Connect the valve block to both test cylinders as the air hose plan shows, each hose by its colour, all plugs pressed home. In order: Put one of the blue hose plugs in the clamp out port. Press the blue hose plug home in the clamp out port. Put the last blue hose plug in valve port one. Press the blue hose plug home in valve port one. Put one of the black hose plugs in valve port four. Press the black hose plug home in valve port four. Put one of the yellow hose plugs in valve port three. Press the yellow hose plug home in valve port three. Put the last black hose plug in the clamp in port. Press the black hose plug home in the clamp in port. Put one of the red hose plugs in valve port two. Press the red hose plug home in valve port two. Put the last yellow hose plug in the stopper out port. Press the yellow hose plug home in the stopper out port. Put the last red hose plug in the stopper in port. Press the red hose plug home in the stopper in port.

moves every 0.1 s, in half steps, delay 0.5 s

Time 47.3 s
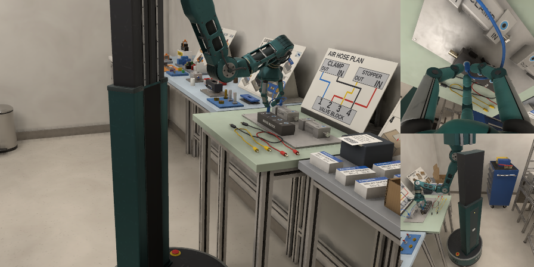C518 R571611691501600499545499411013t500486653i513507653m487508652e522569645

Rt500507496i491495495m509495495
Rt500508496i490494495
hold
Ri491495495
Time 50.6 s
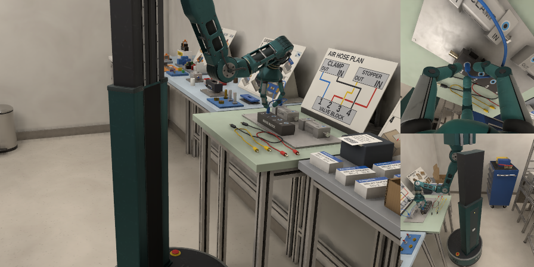C518 R571612691501600499545499411026t500480652i520512652m482510652e521569645

R463464492510504503500i498499500
R461470464527508505500
R454496441545512511500i498499499
R445532436555514522500
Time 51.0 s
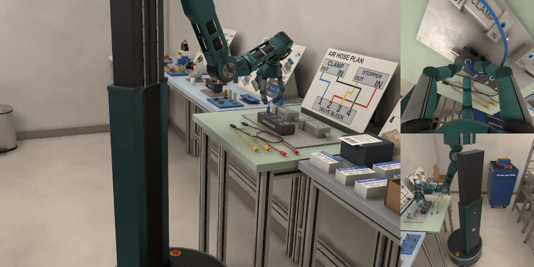C518 R569607692501600499545499411026t500480652i521512653m482510652e521569646

R443566459560514529500
R451590491558512531500
R466592514553512525500
R484576518542508519500
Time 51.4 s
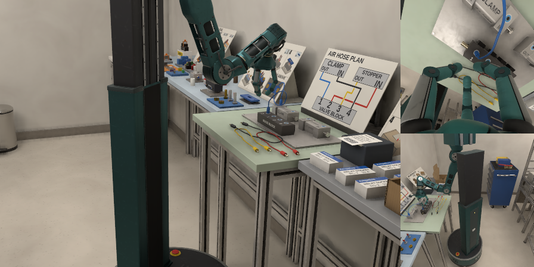C518 R562599690500600508543507410025t500480652i519511653m482510652e516571642

R496552514530506511500
R503530507520504505500
R502516501511502502500
R501506498
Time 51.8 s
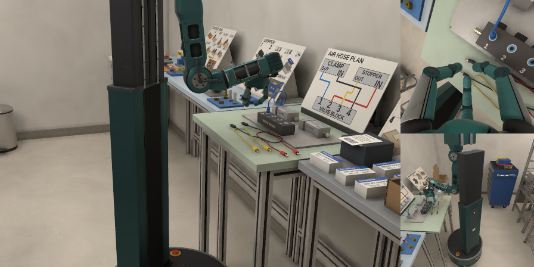C518 R550610682485587548529550418024t500479652i518510652m482510652e499575631

hold
hold
R497512501500500500500
R497524501502500501500
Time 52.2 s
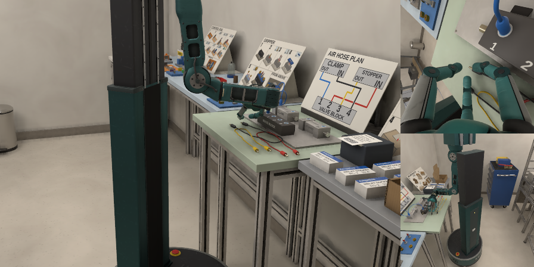C518 R548621686480570568519571432024t500479652i518510652m482510652e500575630

R497526501
R500522500
R500516500
R500510500
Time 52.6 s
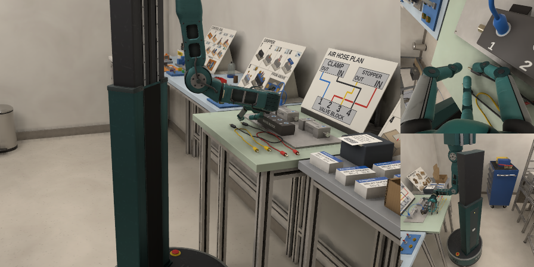C518 R548622686480569569519572434024t500479652i518510652m482510652e500575630

hold
hold
hold
Rt500505500i496498500m504498500
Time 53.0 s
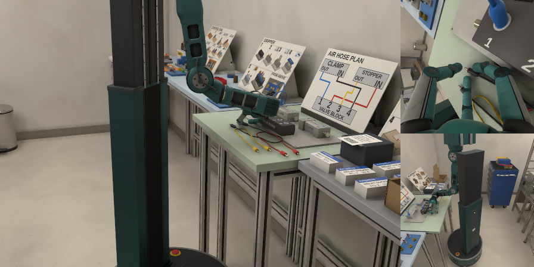C518 R548627686480568570519573434024t500479652i518510652m482510652e502575630

hold
Rt500505500
Rt500505500i496498500m504498500
Rt500505500i496498500m504498500
Rt500505500i496498500m504498500
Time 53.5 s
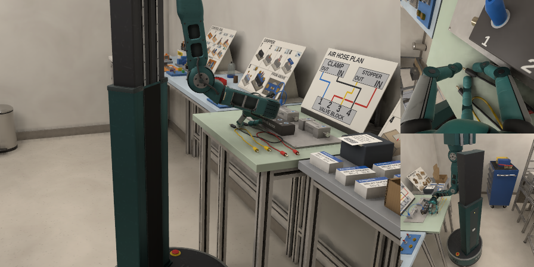C518 R548628686480569570519573434024t500480652i518510652m482510652e502575630

Rt500505500i501500500m500500499
Rt500505500i501500500m499500500
Rt500505500
Rt500502499i495497498m504498498
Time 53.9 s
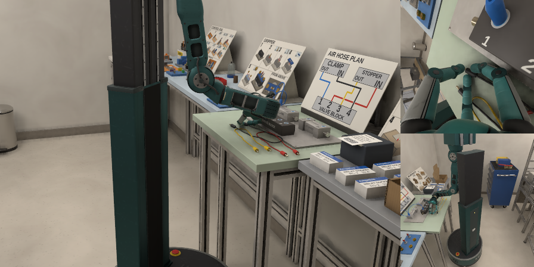C518 R548628686480569570519573434014t500486652i514508652m486508652e502575630

Rt500511493i482490490m517490490
Rt500520485i470483478m530483478
Rt500526479i464479467m536479467
Ri465480467
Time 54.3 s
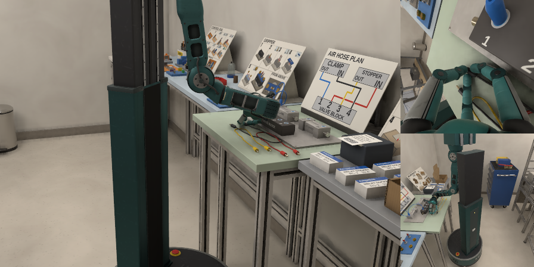C518 R548628686480569570519573434009t500492652i514508653m487508653e502575630

Rt500519485
hold
hold
R500502500
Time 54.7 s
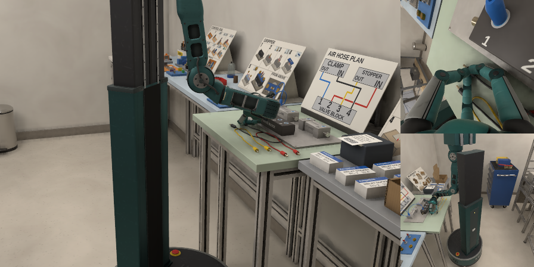C518 R548628686480569570519573434000t500500648i510506651m489506651e502575630

hold
hold
hold
hold
hold
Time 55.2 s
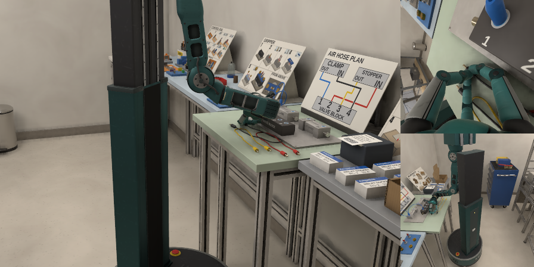C518 R548628686480569570519573434002t500504646i510506651m489506651e502575630

R500500500
hold
hold
R500498500
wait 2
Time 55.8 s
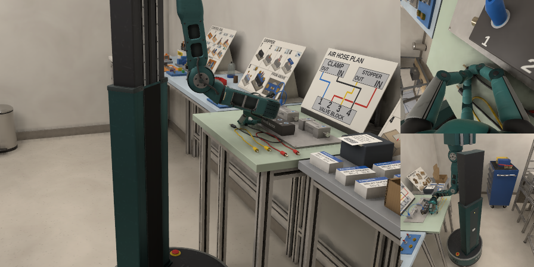C518 R548628686480569570519573434002t500504646i510506651m489506651e502575630

hold
R500494500
R500486500
R500474500
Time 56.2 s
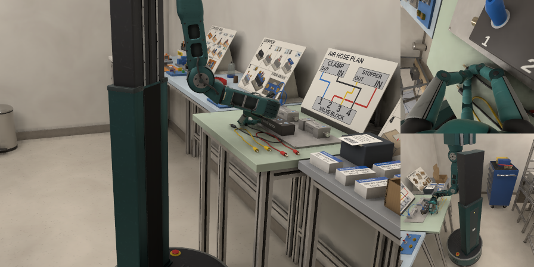C518 R548628686480569570519573434002t500504646i510506651m489506651e502575630

R501462498498500499500
R505446489490500497500
R511434478478500494500
R522432464466500491500
R530440458457502490500
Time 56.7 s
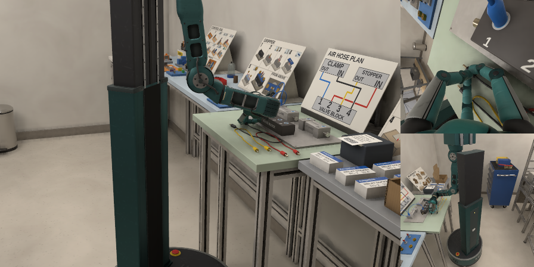C518 R548626686480569570519573434002t500504646i510506651m489506651e501575630

R533458461455504494500
R533476469454508498500
R539488470454514502500
R546492467455520505500
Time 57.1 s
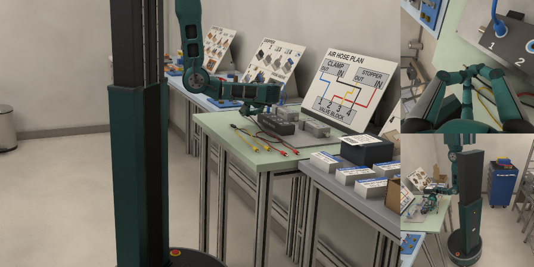C518 R549614683483577562521564426002t500504645i510506651m489506651e498575630

R550496465454522507500
R551498466454522507500
R553500471453524509500
R552504476453522509500
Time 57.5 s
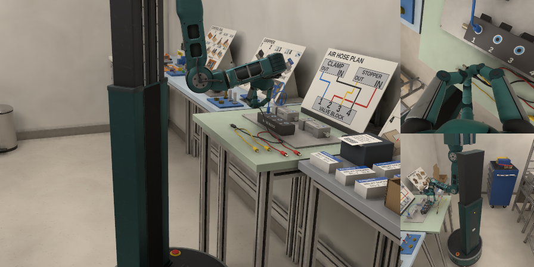C518 R557607674488593534520536409002t500504645i510506651m489506651e505575631

R550506483453520509500
R547510491452516506500
R544514496450514505500
R539516501450512502500
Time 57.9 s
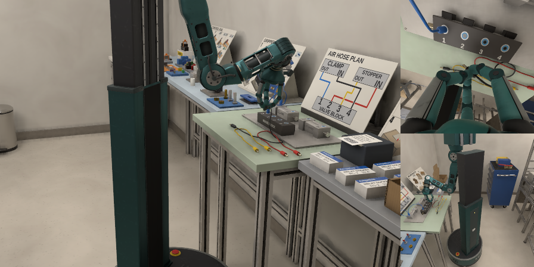C518 R566607667486599507505508400002t500504645i510506651m489506651e513573634

R534516502450512498500
R525516501451512496500
R516514500459512494500
R509508501469512493500
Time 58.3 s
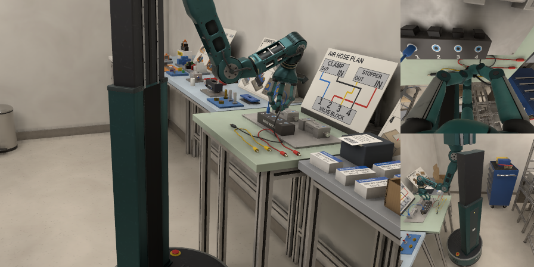C518 R576608662479595476491473404002t500504645i510506651m489506651e527568640

R503504499479508492500
R500502500487506494500
hold
R500500500498500499500
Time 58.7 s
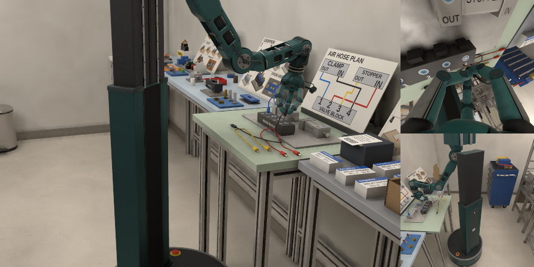C518 R583611661474580445483440422002t500504645i510506651m489506651e536561650

hold
hold
R499508497494500494500
R498516496489500491500
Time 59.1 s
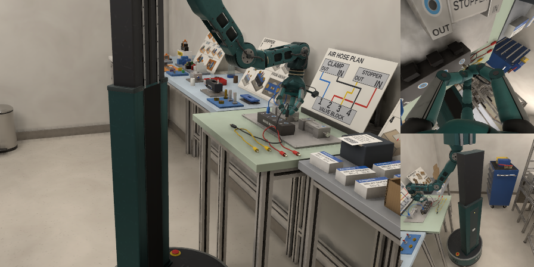C518 R584612661473570434475428435002t500504645i510506651m489506651e538558655

R497516498
R498514499497500498500
R500512500
R500508500
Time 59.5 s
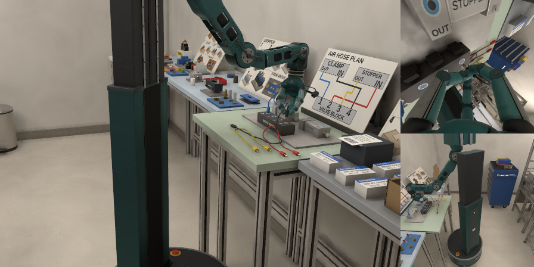C518 R584612661474570433474428435002t500504645i510506651m489506651e537558656

hold
hold
hold
hold
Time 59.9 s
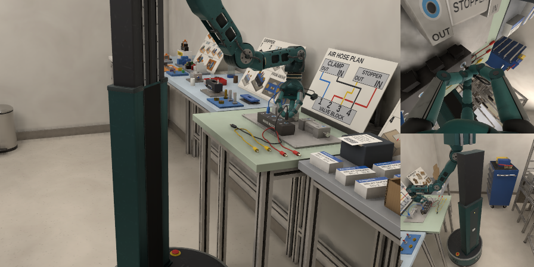C518 R584615660476567430471426439002t500504645i510506651m489506651e537559656

R501502498515500495500
R499502497530500490500
R499502495538500488500
R500500496538498488500
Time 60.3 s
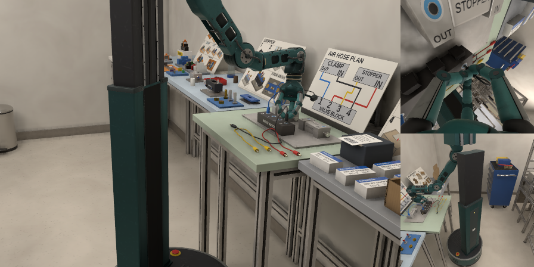C518 R584616660476567430471426439002t500504645i510506651m489506651e537558656

R501502498531500488500
R501504498521500492500
R502506501512500496500
hold
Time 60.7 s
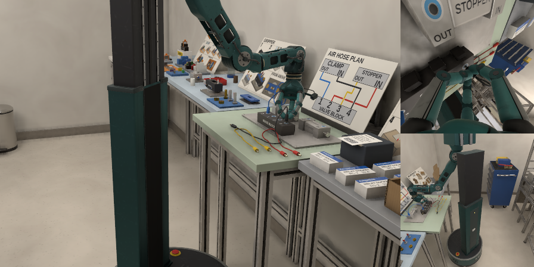C518 R584616660478574436469433433002t500504645i510506651m489506651e533562653

R501506498502500501500t500516487
Ri465480467
Rt500482508i502501502m498501502
Rt500479508i505503502m495503502
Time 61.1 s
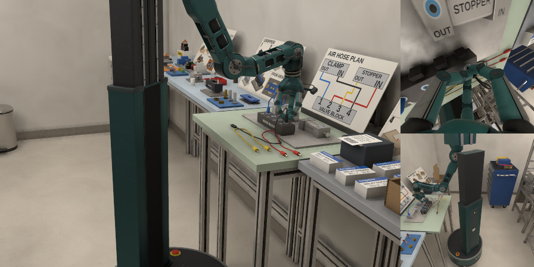C518 R584616660485588455465452419002t500504645i510506651m489506651e527567645

Rt500480507
hold
hold
Rt500497501
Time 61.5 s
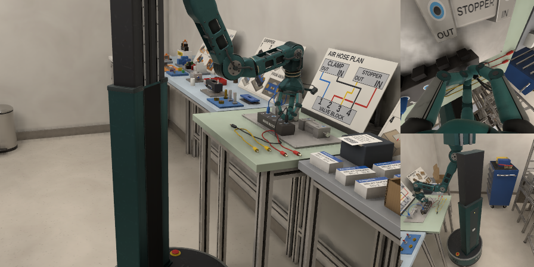C518 R584617661485588456465453419001t500504645i509505651m491505651e527567645

Rt500496502
hold
R500500500
R499496497512500496500t500495502
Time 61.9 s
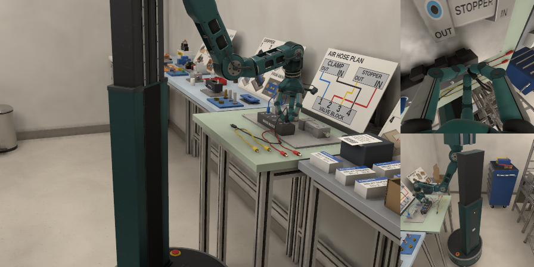C518 R584617660485588456465453419013t500486652i514508653m486508653e527567645

R497490493524500491500
R497488489530500490500t500496501
R496486488530500490500t500500499
R496486488530500490500t500502499
R496486491530500490500
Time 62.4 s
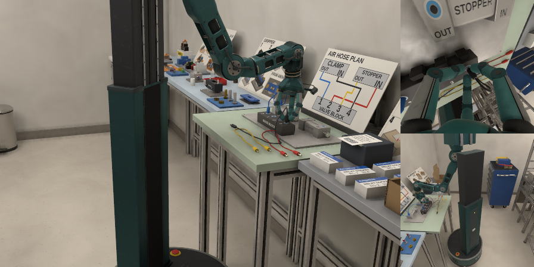C518 R584616660485589456465454419015t500485652i514508653m486508653e527567645

R498488492531500491500t500502500
R496488491530500490500
R498492492519500493500
hold
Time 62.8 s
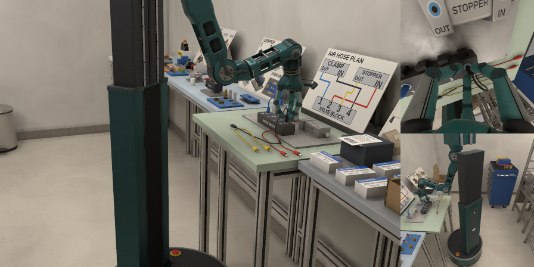C518 R583614658493598479462478410018t500482653i514508653m485508653e519571637

R500500500502500501500
hold
hold
Rt500503500i497498500m503498500
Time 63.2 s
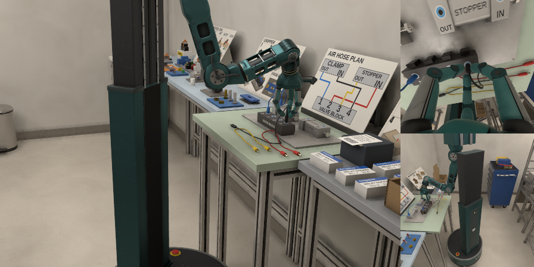C518 R583611657500600498461498408016t500484653i514508653m485508653e514573633

Rt500505500i495497500m505497500
Rt500505500
Rt500505500i495497500m506497500
Rt500505500i495497499m502499499
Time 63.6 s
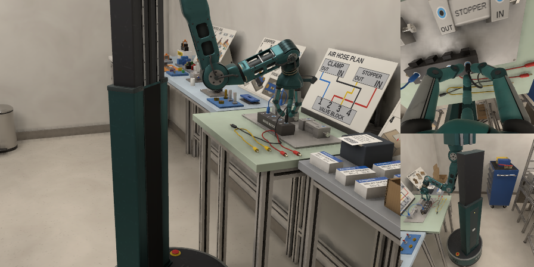C518 R583611657500600499461499408016t500484653i514508653m485508653e514573633

Rt500505500i499499499
Rt500504498i493496496m508495496
R500500500t500515491i478487485m523487485
Rt500522484i469482475m532482475
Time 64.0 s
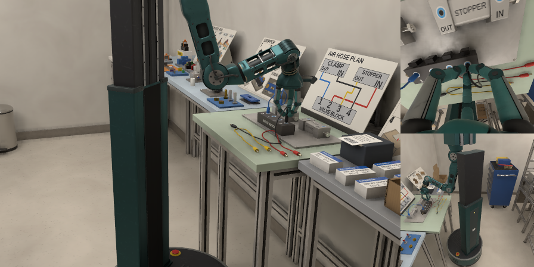C518 R583611657500600499461499408007t500489653i510506653m489506654e514573633

Rt500519488i473484480m527484480
Rt500514491i479488485m522487485
R500508500t500510494i484491490m517490490
R500516500t500506497i489494494m512493494
R500522500t500504498i492495496m509495496
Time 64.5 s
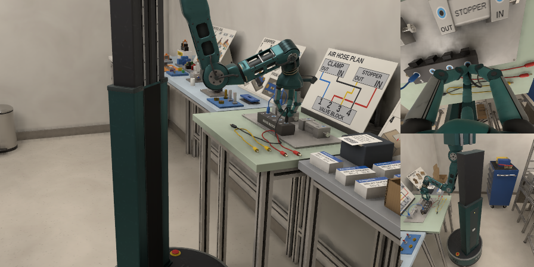C518 R583611657500600499461499408000t500494652i508504652m491505653e514573633

R500528500
R500526500
hold
R500512500
R500502500
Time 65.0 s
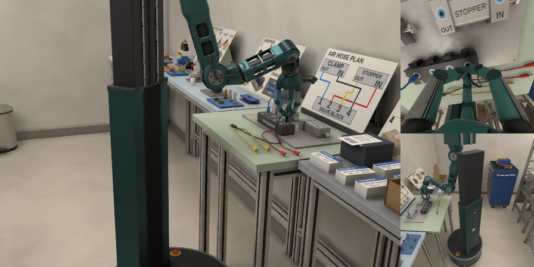C518 R583612657500600499461499408001t500493652i508505653m491505653e514573633

R500498500
R501496498
R501496498
hold
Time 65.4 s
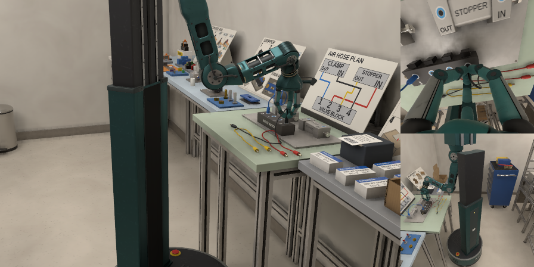C518 R583613657500600499461499408002t500493652i509505653m491505653e514573633

hold
hold
hold
R503496499
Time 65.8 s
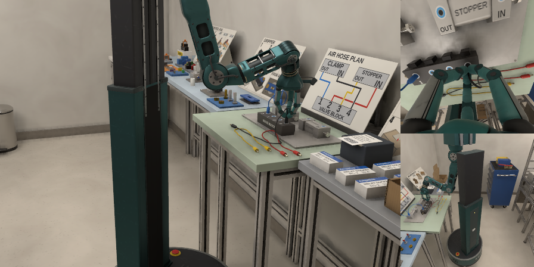C518 R583612657499600499461499408001t500493652i509505653m491505654e514573633

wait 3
Rt500500499i495497497m506497496
Rt500493500i503502499m498501498
Rt500487501i509505500m492504499
R500498500t500488501i510506500m492505499
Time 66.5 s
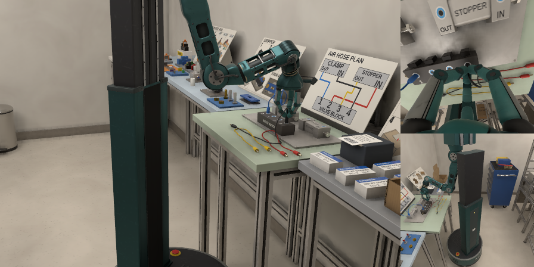C518 R583612657499600499461499408001t500493652i508505653m491505654e514573633

Rm492505500
Ri504502500m496502500
hold
hold
R500492500
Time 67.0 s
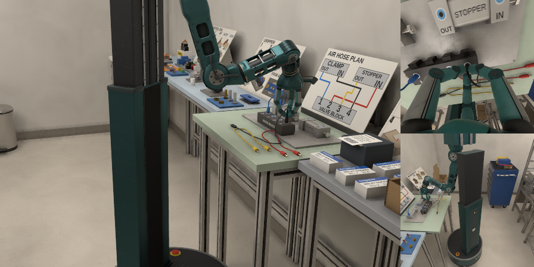C518 R584612657500600499461499408016t500483652i514508652m486508652e514573633

R500482500
R500466500
R499454502498498499500
R493446503487482487500
R488444504476460474500
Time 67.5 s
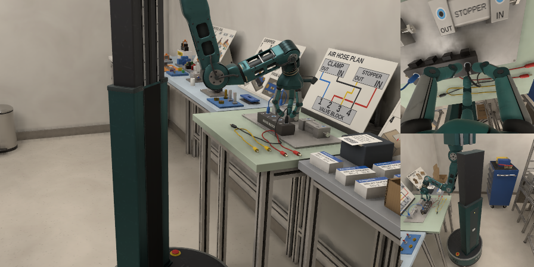C518 R584612657500600499461499408024t500480652i518510653m482510652e514573633

R476450502467444466500
R465460493459436463500
R458480481454434467500
R457500471452432475500
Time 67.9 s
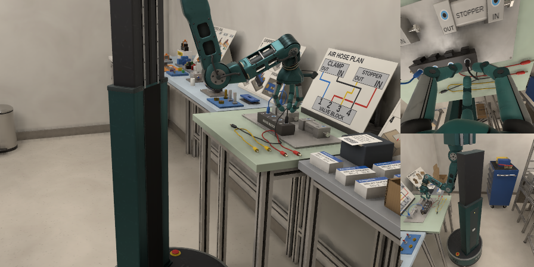C518 R583604657501600497463498407024t500480652i518510653m482510652e516572634

R456520464451430484500
R459534459450430490500
R463546457448430497500
R466552456447430503500
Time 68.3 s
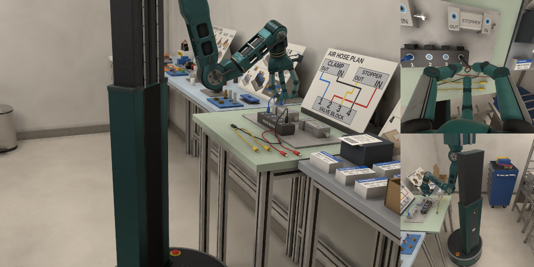C518 R580595657527594481495482402024t500480652i518510653m482510652e510573635

R469554455445432509500
R473554456445432513500
R479552457447434517500
R485548458447434522500
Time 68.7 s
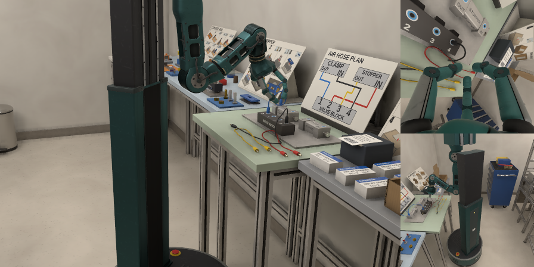C518 R571597649552580470536448422024t500480652i518510653m482510652e495575631

R491542462445436525500
R494536464446438528500
R498528464444440531500
R501522463444442534500
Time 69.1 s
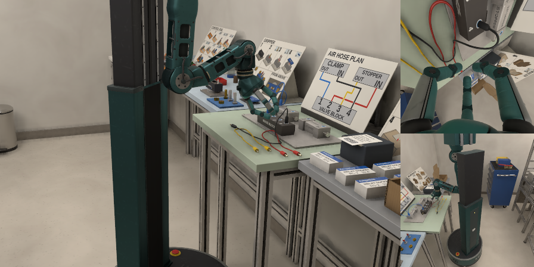C518 R565608639564571471566429474024t500480652i518510653m482510652e483575625

R504516467442444537500
R504510470443448540500
R505504473442450542500
R501502475442452545500
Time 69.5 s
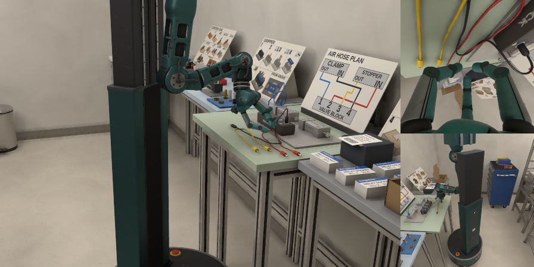C518 R563618630565572474575447541024t500480652i518510653m482510652e480574623

R497502477442456549500
R493502481443458552500
R492502486445460556500
R490504489447464557500
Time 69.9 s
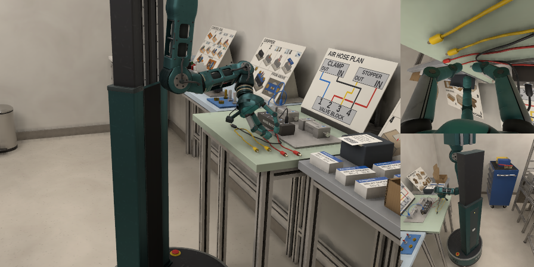C518 R563621623556577468557493582024t500480652i518510653m482510652e483575625

R494504494455470550500
R495504497465478542500
R498502499476484532500
R500502500485490521500
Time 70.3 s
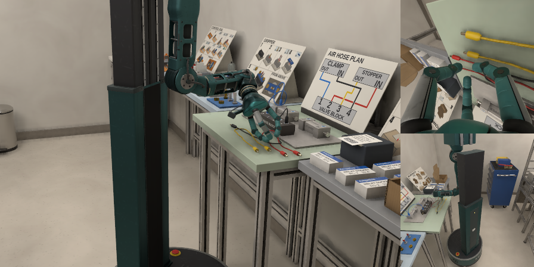C518 R562622618541577451522544587024t500480652i518510653m482510652e488575627

R500500500493496512500
R500500500498498503500
hold
hold
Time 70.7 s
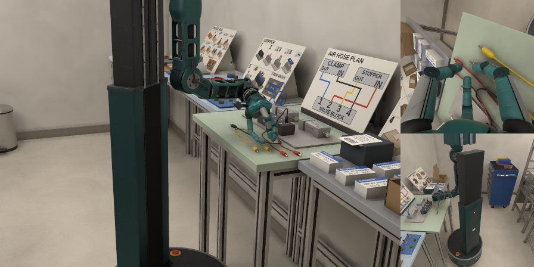C518 R560622616526571435485570570024t500480652i518510653m482510652e492575629

hold
hold
R500502500
hold
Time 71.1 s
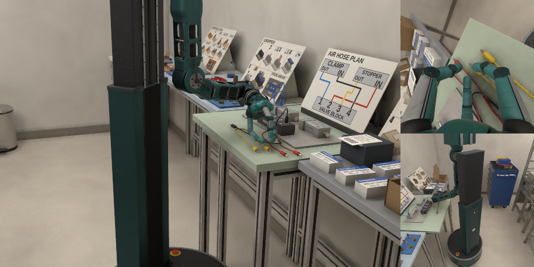C518 R560622616523570432478572566024t500480652i518510653m482510652e492575630

hold
hold
R497510501
R496520500
R496524500
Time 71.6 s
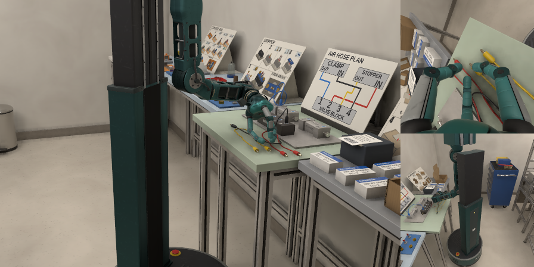C518 R560622616523570432478572566024t500480652i518510653m482510652e492575629

R500520500
R500516500
R500510500
hold
hold
